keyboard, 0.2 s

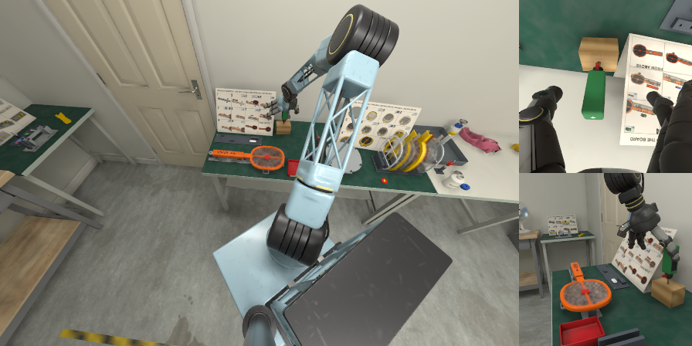R 159 702 973, -1 86 51, -100 0 -2, 141, tips 0 -84 177, 30 121 161, 0 81 179, -30 120 161. Camera 913, 0 82 57, 100 0 0

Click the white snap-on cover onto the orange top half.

> a19 f15 s8 k3 x17 thumb 0 6 0 middle 0 -8 0
